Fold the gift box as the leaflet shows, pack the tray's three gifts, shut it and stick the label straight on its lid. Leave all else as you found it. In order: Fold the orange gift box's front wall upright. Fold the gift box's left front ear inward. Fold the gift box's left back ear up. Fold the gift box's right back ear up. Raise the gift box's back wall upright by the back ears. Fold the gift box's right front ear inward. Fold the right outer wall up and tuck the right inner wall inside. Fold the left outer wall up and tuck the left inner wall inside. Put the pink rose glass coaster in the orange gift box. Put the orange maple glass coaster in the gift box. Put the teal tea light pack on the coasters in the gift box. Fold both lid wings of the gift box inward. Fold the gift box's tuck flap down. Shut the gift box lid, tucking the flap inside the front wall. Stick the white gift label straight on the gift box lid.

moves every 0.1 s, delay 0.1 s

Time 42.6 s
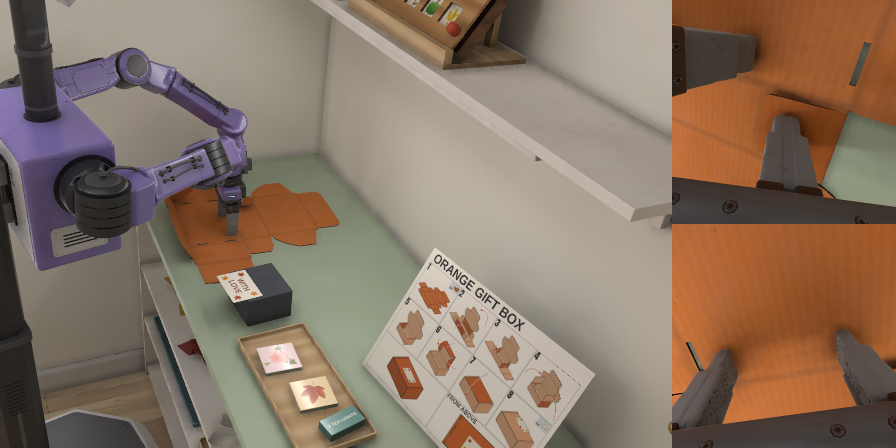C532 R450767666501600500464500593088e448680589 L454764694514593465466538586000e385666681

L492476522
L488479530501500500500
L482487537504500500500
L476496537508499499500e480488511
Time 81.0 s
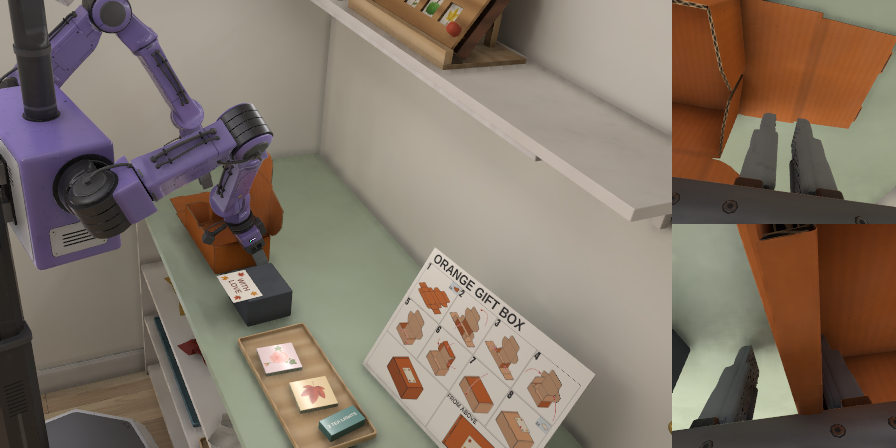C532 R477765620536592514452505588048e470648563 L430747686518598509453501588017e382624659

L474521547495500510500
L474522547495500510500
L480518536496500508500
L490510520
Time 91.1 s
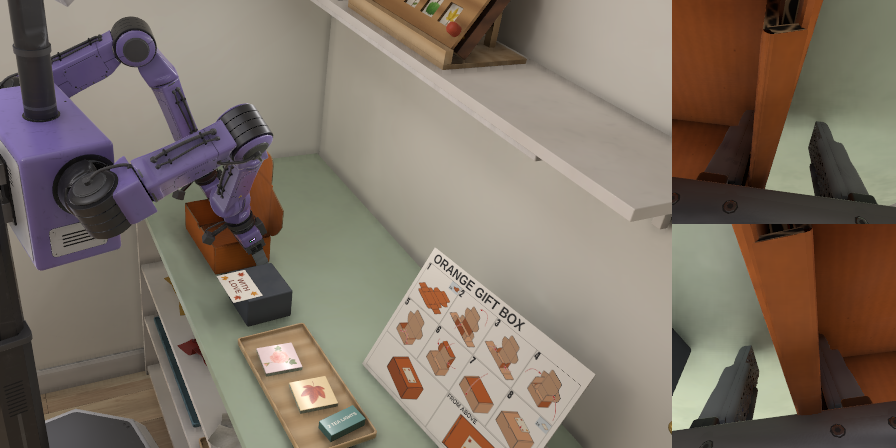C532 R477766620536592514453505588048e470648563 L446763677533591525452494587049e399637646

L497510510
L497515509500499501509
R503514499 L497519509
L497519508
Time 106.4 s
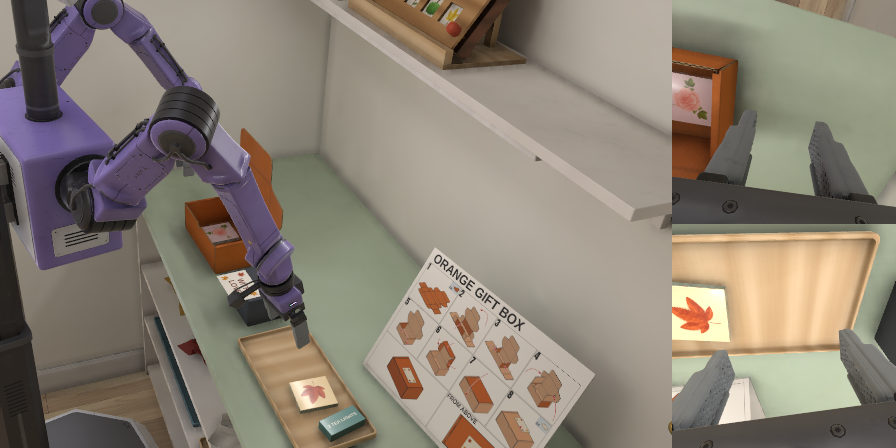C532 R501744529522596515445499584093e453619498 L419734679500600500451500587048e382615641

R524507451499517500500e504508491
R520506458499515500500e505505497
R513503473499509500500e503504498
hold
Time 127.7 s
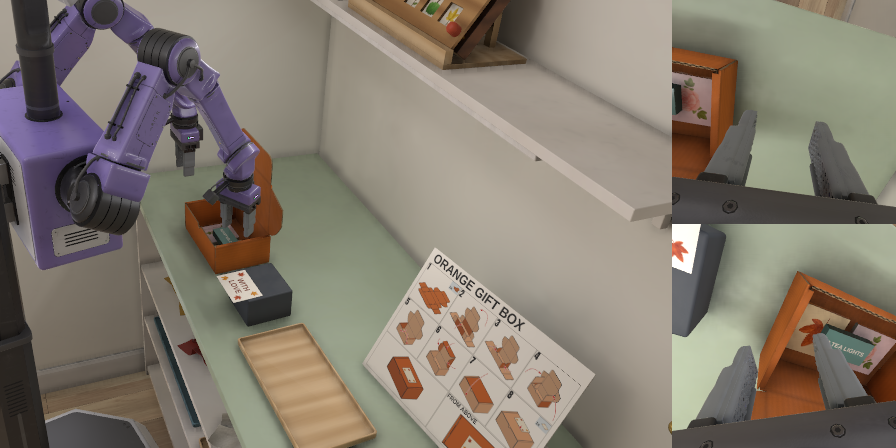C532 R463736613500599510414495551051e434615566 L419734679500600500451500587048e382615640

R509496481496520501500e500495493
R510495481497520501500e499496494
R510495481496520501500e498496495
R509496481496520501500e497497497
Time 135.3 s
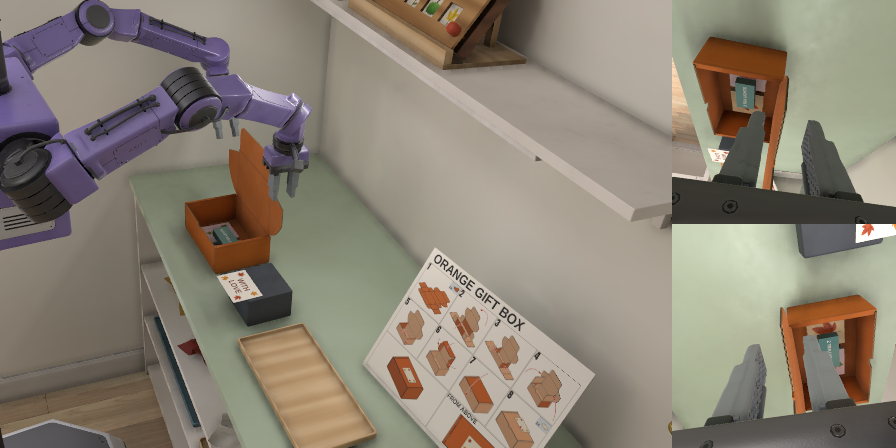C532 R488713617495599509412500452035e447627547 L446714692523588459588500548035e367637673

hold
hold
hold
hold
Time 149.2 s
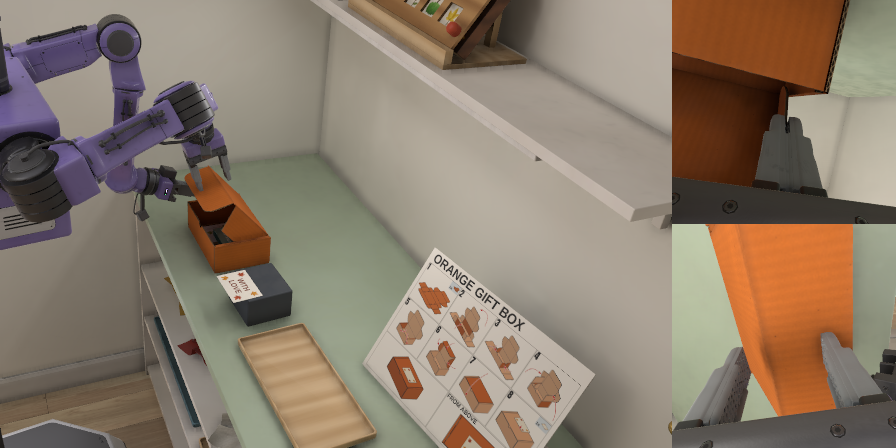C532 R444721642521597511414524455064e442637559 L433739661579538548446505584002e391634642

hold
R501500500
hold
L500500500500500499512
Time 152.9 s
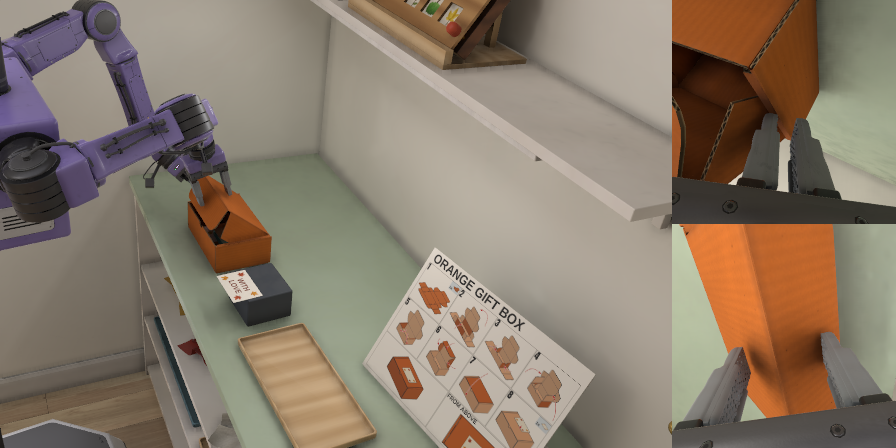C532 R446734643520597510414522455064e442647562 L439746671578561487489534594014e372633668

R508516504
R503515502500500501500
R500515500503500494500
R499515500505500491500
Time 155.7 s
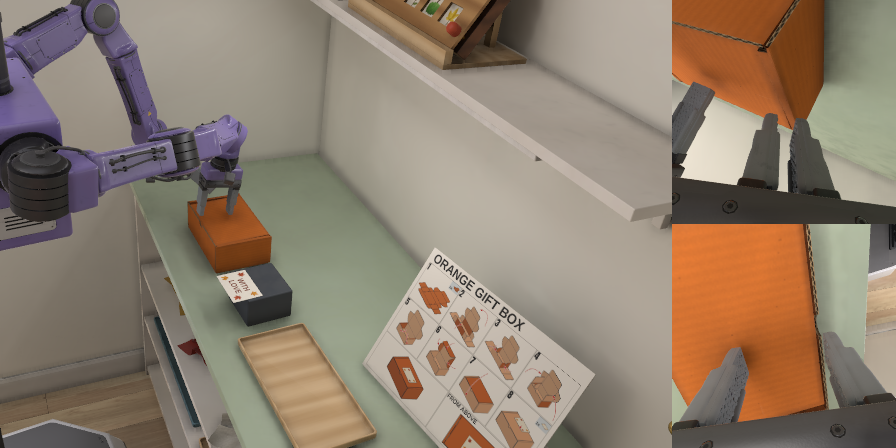C532 R444743642486599493412484455068e435664568 L439742670577562487489533594014e371629666

hold
hold
hold
hold
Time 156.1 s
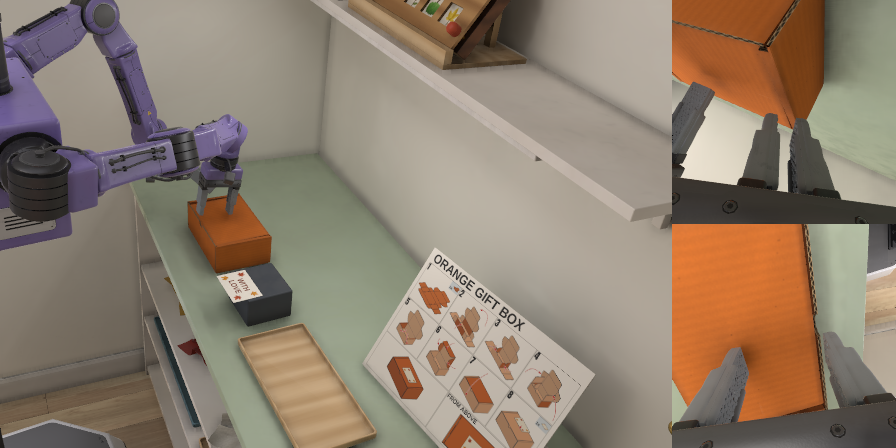C532 R444743642486599492412484455068e435664568 L440743671577562487489533594014e371629666

R499500498
R499500499
hold
hold
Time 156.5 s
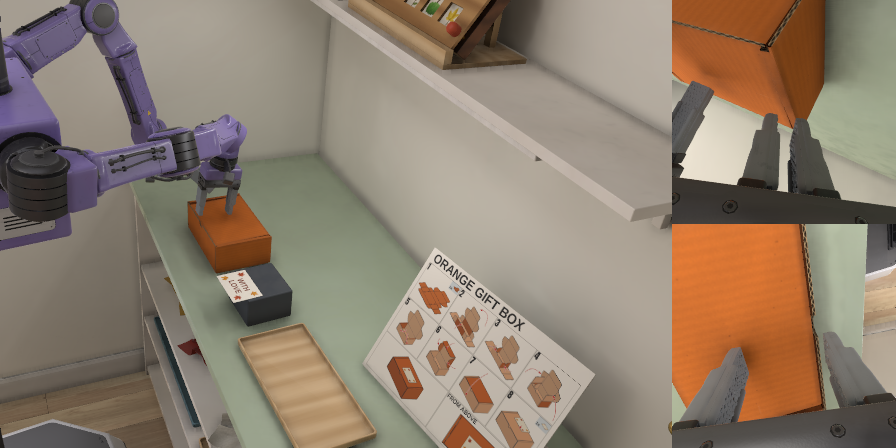C532 R444743642486599493412484455068e435664568 L440742671577562487489533594014e371629666

hold
Le491502508
Le476508521
Le463511529
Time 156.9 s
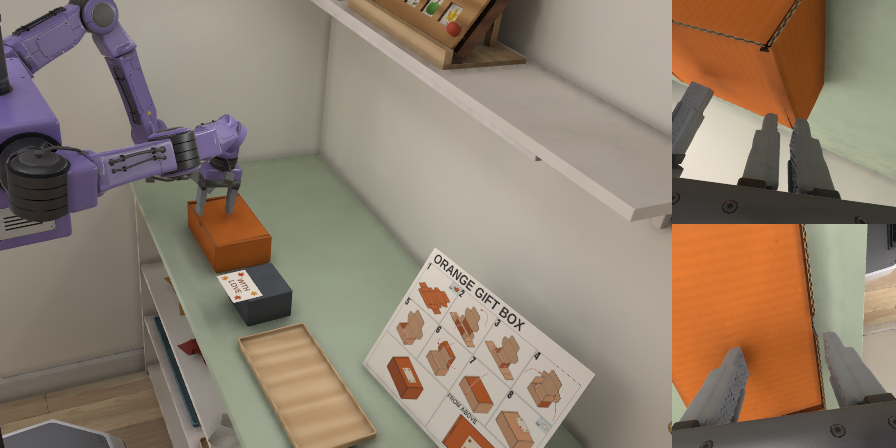C532 R444743642486599493412484455068e435664568 L440742670577562487489533594014e368630670

Le457517531
Le457521528
Le459523524
Le463523519
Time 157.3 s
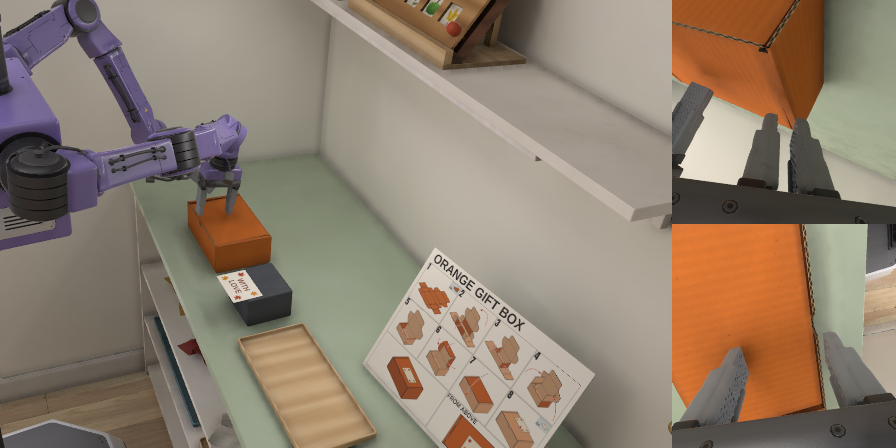C532 R444743642486599492412484455068e435664568 L440743671577562487489533594014e353637681

Le467524515
Le469524512
Le473521509
Le480519506
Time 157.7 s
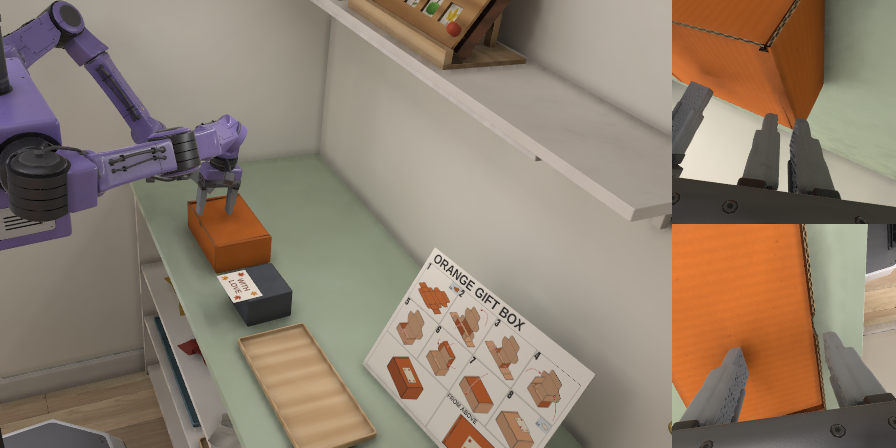C532 R444743642486599492412484455068e435664568 L440743671577562487489533594014e342646686

Le485516504
Le487513503
hold
Le490511502
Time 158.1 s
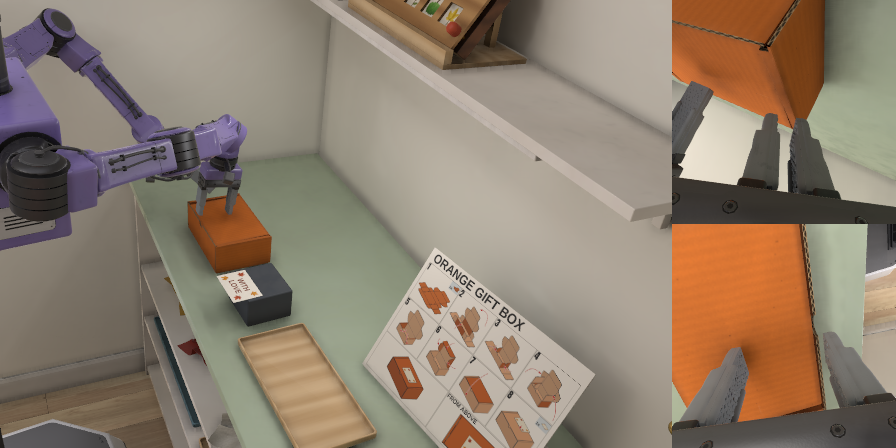C532 R444743642486599493412484455068e435664568 L440742671577562487489533594014e337650687

Re501503499
hold
R501499496501500498460 L500498499502501501506e499499500
R504496486503500493460 L500494499507501503500e510483498
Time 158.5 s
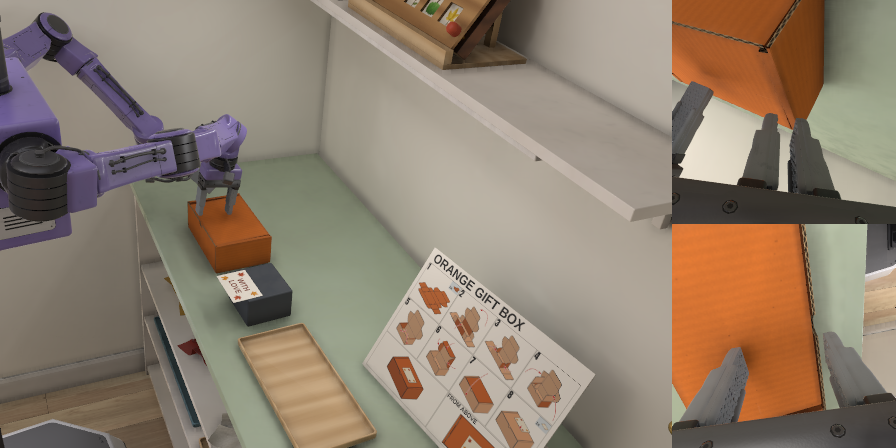C532 R444743642487599493412485455050e436664567 L439742671577562487489533594020e335652688

R506493475505500489476 L500492499511501505500e525464493
R507490466507501485500 L499490501515501507500e536452487
R507489460508501483500 L498489503517501508500
R506488457508501482500 L497489506519501509500
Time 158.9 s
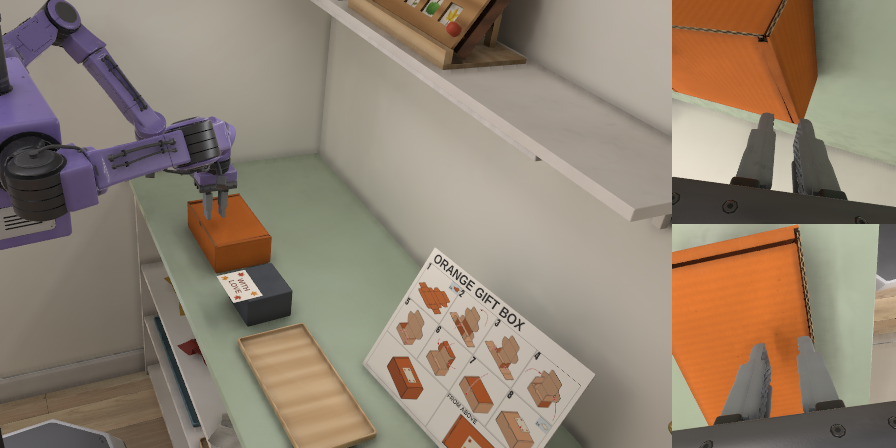C532 R447740631505600501411505455026e448649555 L439739671572569497489515598020e345638683

R506489457508500482500e513457471 L495492507520501510500
R506489457508500482500e506459475 L494493509520501510500
R507489457508500482500e501462478 L494494510520501510500
R507488457508501482500e496463483 L494495510520502510500
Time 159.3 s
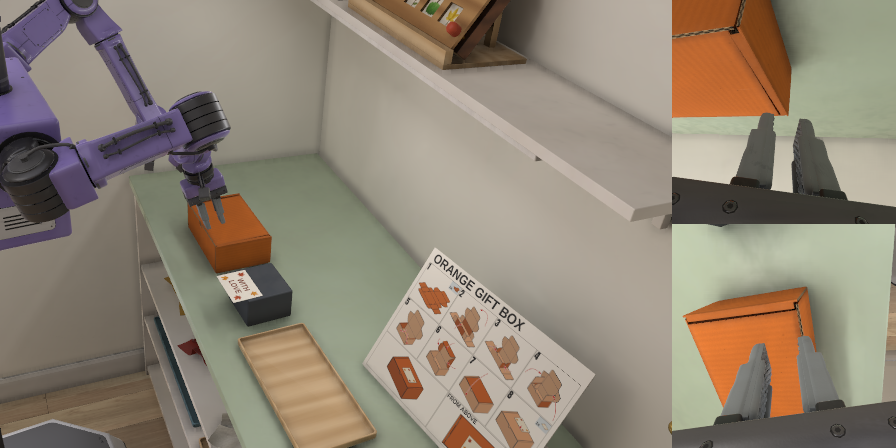C532 R449736615529595511415531457026e451633545 L437736674564575515490489599020e361622670

R507489457508501481500e494469486 L493496510520502510500
R508490457507501480500e492474491 L493496510520501509500
R508493455507501480500e493481494 L492497510520501509500
R509495454508501481500e494487497 L493497510519502510500
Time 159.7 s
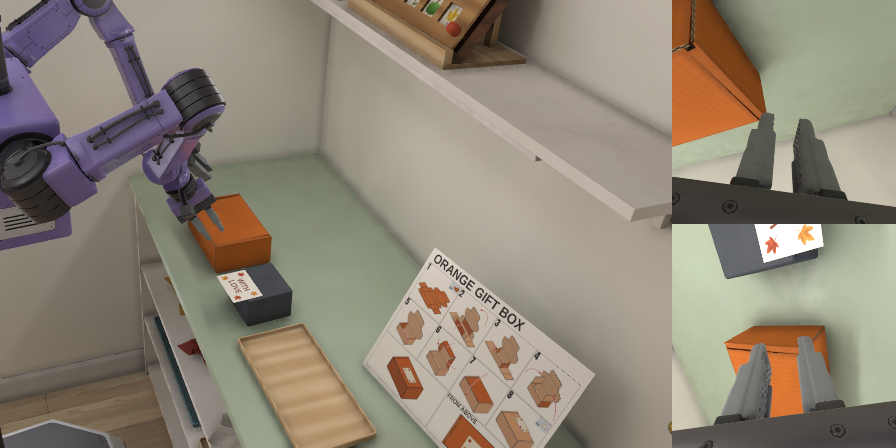C532 R451732599552583519426555463026e449622540 L435735678557576533495463593020e374615652

R510498452508501481500e497495500 L492498510519503511500
R510500451509502481500e498503506 L492498510517505511500
R510502450509502480500e499512514 L492498509515507512500
R510503450509501480500e501521518 L493498508512509514500e511501476
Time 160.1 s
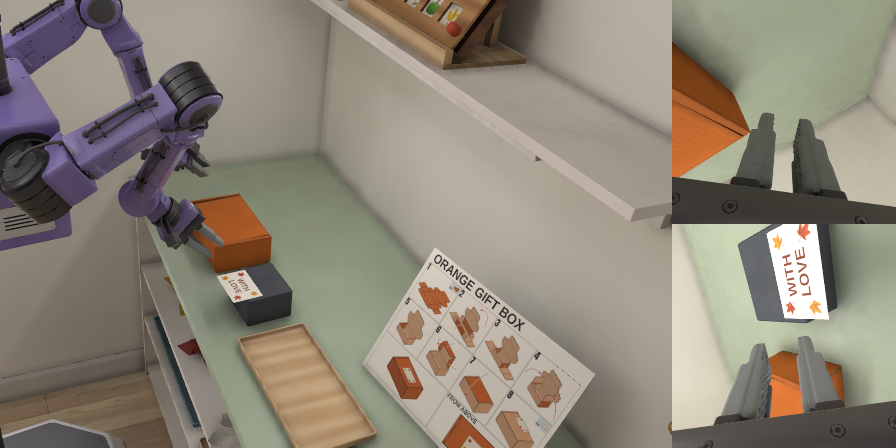C532 R454732580571565526441576471026e448623541 L432734682549573547507443582020e383615635

R510504450508501480500e504531520 L493498507509511515500
R512511456508501482500 L494498506505513515500
R515522465507501485500 L495499504502514515500
R516529479504501490500 L496499502498515515500
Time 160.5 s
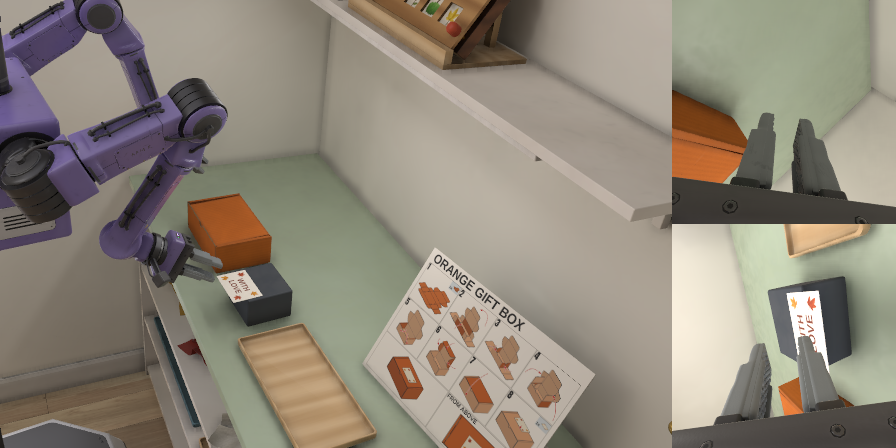C532 R458736563584544531461589479026e450637548 L430733684542578546531439573020e384614632

R514531492 L496500501495515515500
R509523500 L497500501493514515500
R504512501 L497500500492514514500
R501504500500500500500 L497500499492513514500
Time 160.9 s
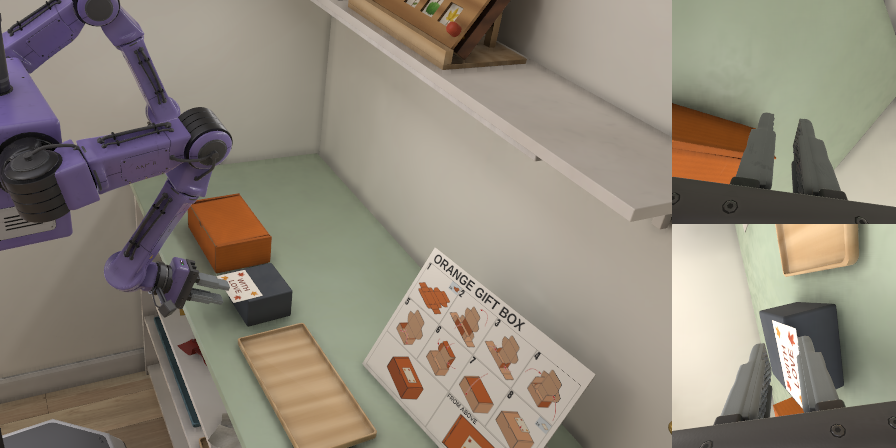C532 R462745561586540531464591480026e451647550 L429733684534588533555453569020e380612638

L498499498491513514500
R500500500 L499499498490513514500
L499500498490513513500
L498501498490514513500
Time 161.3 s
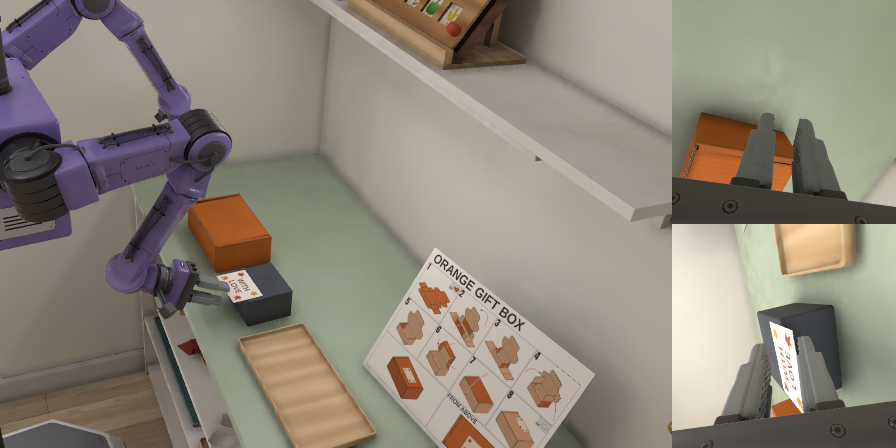C532 R462745561586540531464591481026e451647550 L428733684521596518574472562020e376612646

L498500498490513513500
L498500498490513514500
L498500498490513514500
L498500498492511511500
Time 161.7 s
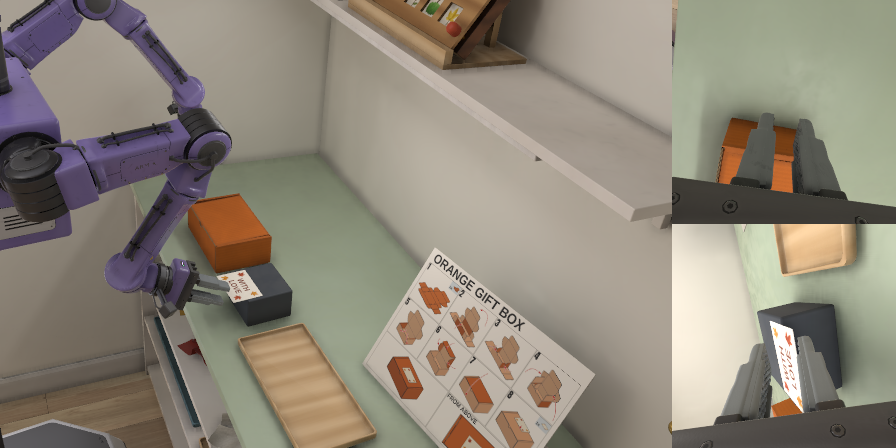C532 R462745561586540531464591480026e451647550 L427733683505600504586494550020e375616653

hold
hold
hold
hold
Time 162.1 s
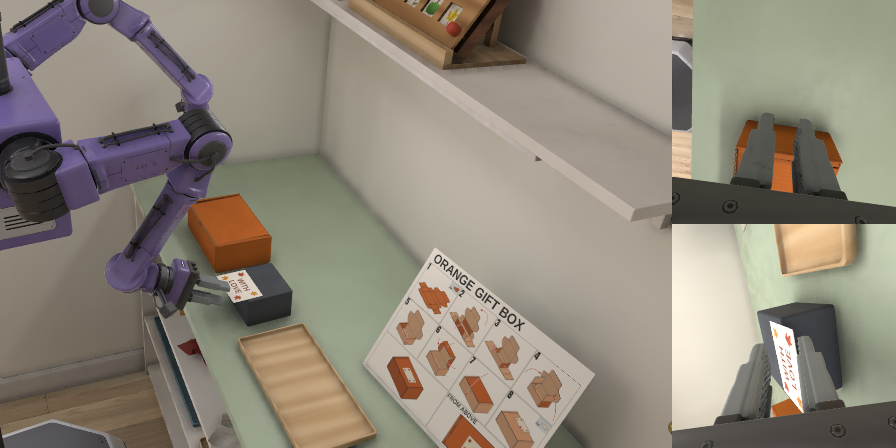C532 R462745561586540531464591480026e451647550 L427733683500600500589500545020e375618654

hold
R503506503
R506511506
R510511507
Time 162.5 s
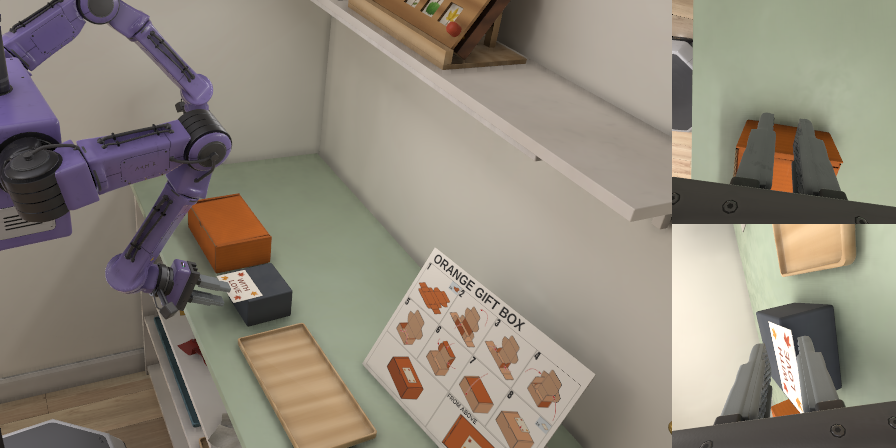C532 R463747562586540531465591480026e451649551 L427733683500600500589500545020e375618654

R512506506
R513502505
R511500505
R507500503
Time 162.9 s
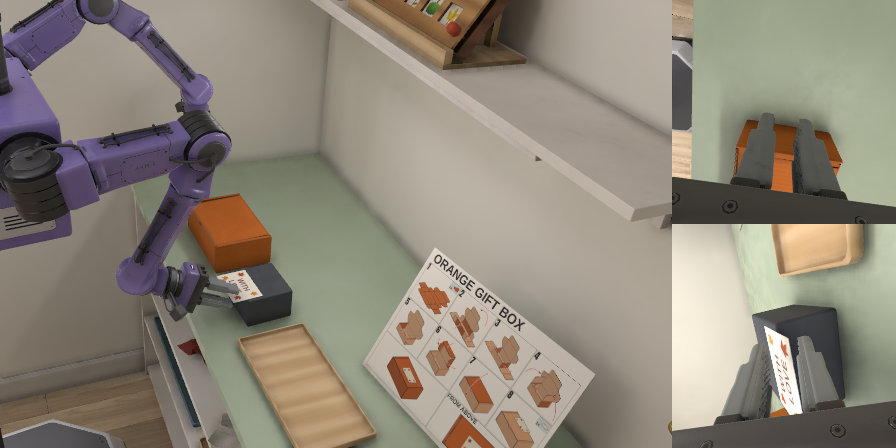C532 R468748564586540531464591481026e451648551 L427733683500600500589500545020e375618654

hold
hold
hold
R500499500500500500474
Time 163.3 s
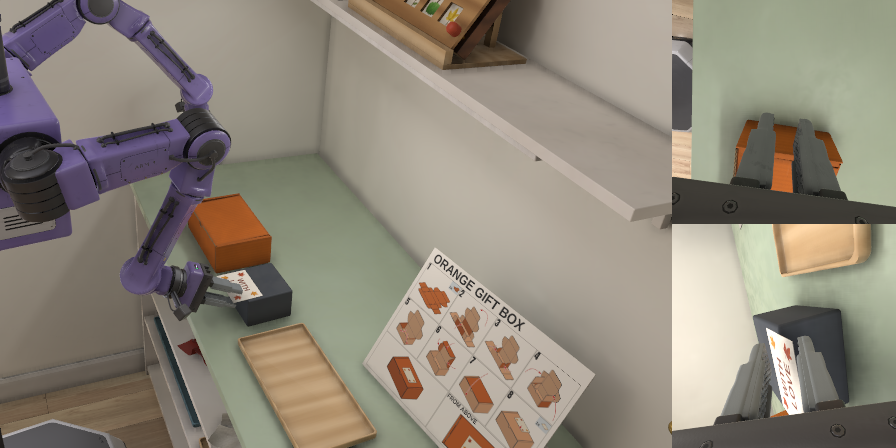C532 R468748565586540531464591480026e451648551 L427733683500600500589500545020e375618654

hold
hold
hold
hold
hold
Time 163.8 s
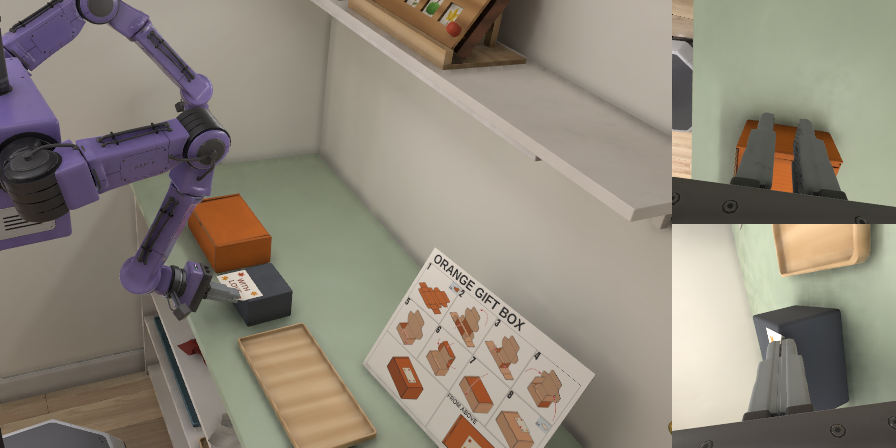C532 R468748565586540531464591480000e451647551 L427733683500600500589500545020e375618654

hold
R501499500497500498500
R500498500494500496500
R500497501492500495500
R500496501492500495500
R500496501493500495500
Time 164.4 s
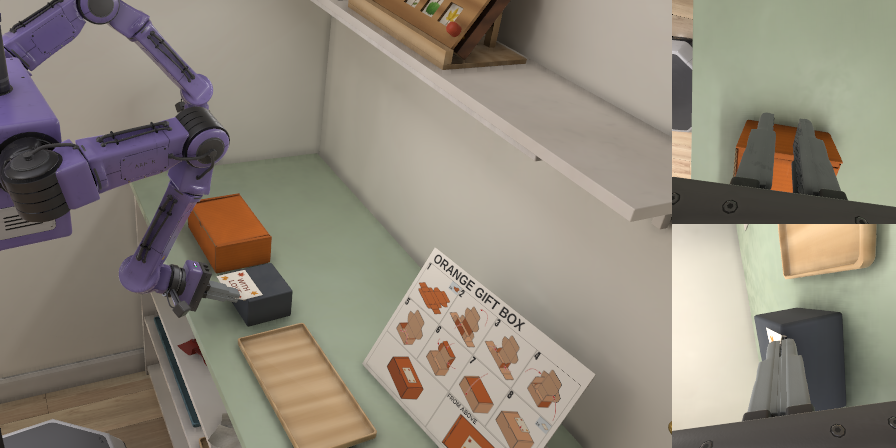C532 R468748565588539528468591473000e449647553 L427733683500600500589500545020e375618654

R500495501495500496500
R500494501497500497500
R500492501
R499489501e502493496
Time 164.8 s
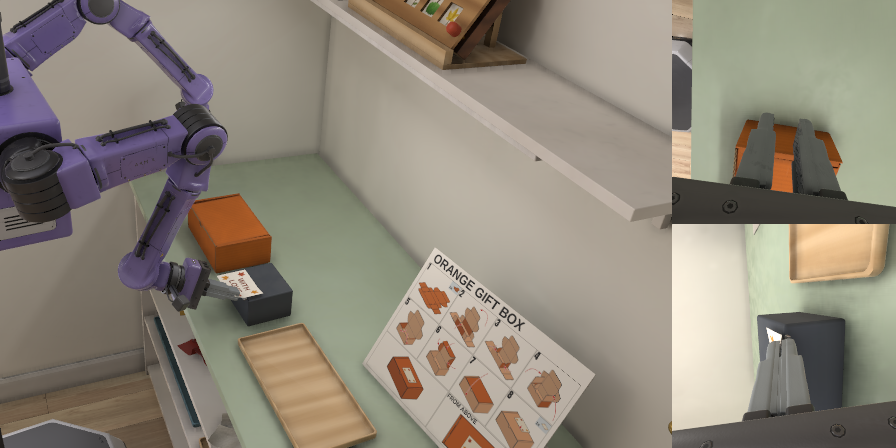C532 R468747565589538525471589466000e448646554 L427733683500600500589500545020e375618654

R498486500503500500500
R499482500505500502500
R500480500506500503500
R501484500
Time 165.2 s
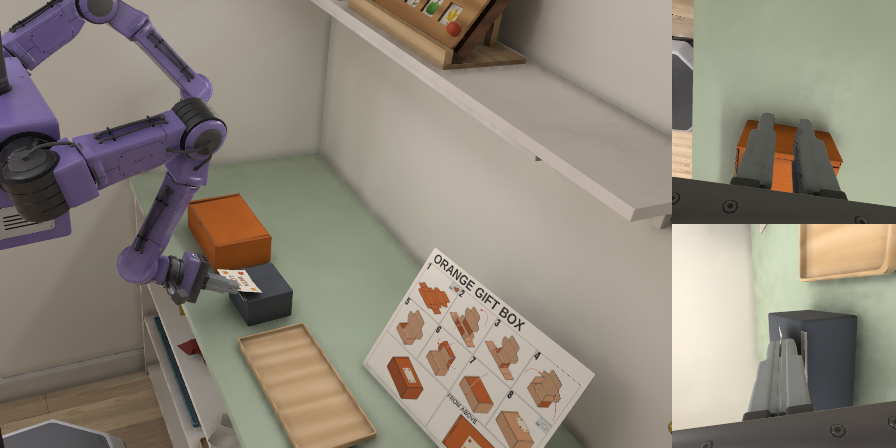C532 R468741565588538527470590470000e449640552 L427733683500600500589500545020e375618654

hold
hold
hold
hold
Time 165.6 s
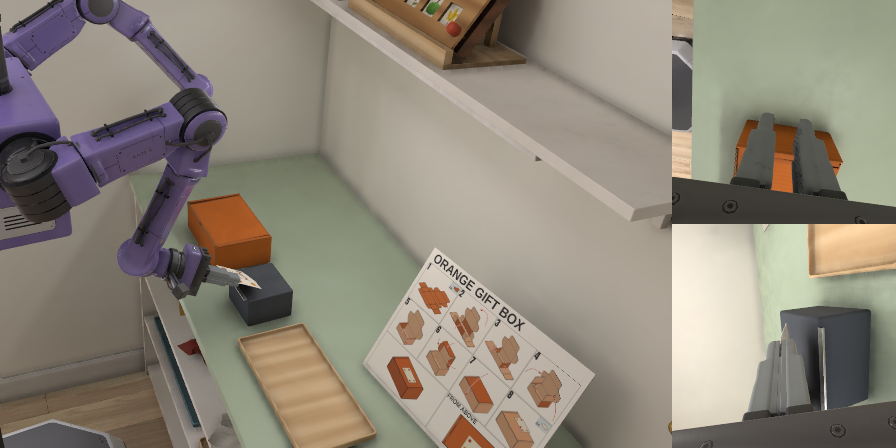C532 R468738565588538528469591472000e449638551 L427733683500600500589500545020e375618654

R492487504501500501500
R485476512502500501500
R482478528502500501500
R485489544502501501500e491494507
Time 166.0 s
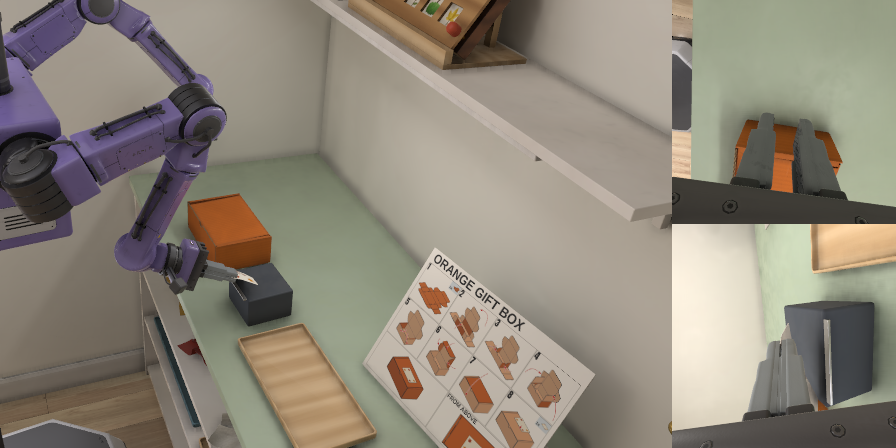C532 R465733568588539528468591473000e447632551 L427733683500600500589500545020e375618654

R488498554502501501500e492503511
R489501557502500501500e492507513
R489502557502500501500e491509515
R488501557502500501500e491512515 L502499498
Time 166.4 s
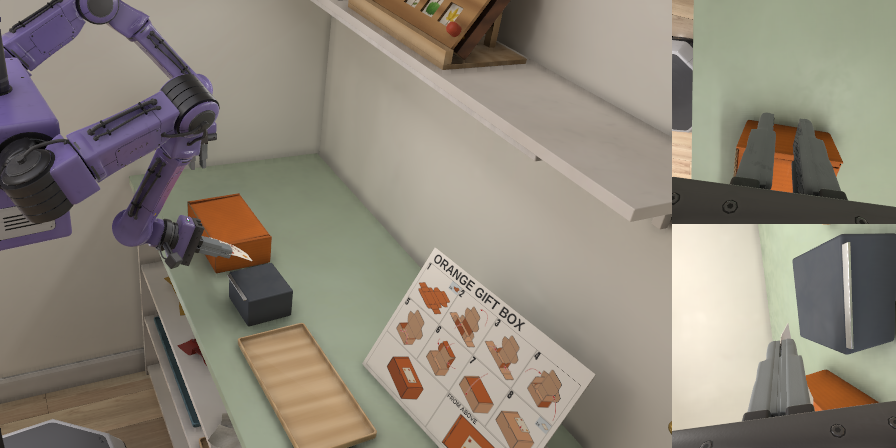C532 R461731588588539528467591476000e444634556 L427733683500600500589500545020e375618654

R488501557502500501500 L510498486
R488501557502499502500 L521496473
R488502556502499502500e494521512 L529495463
R489502556502500502500e498527509 L533494458501499499500
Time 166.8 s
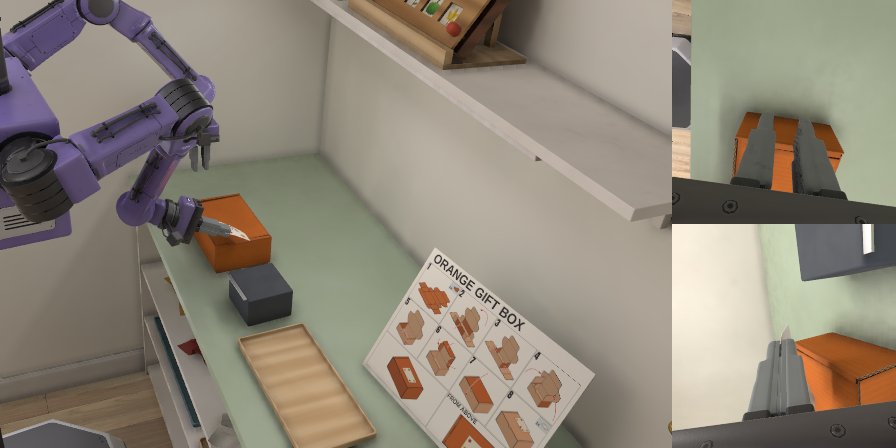C532 R457732610587540529466591478000e440640562 L432732677500600500589500545020e379618649

R489505555502500501500e499535508 L534495456
R490508552503500501500e497540508 L534497457
R492519538e498545504 L529506463e511506485
R496529521e497543502 L523516471e518517482
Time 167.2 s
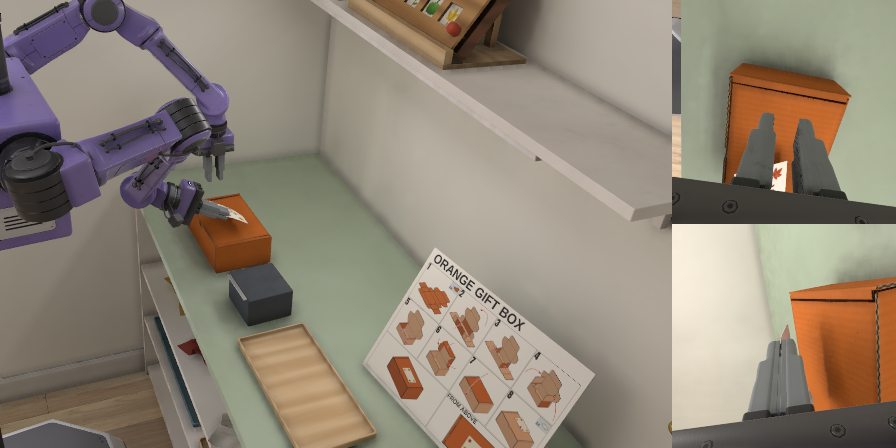C532 R454734630587540529464591481000e439654565 L444731660501600501589498546020e385620640

R498532508e496534501 L514523483
R500527501e498527499 L506524492
R500515499e500516498 L501516498
R500507499500499500500e502507497
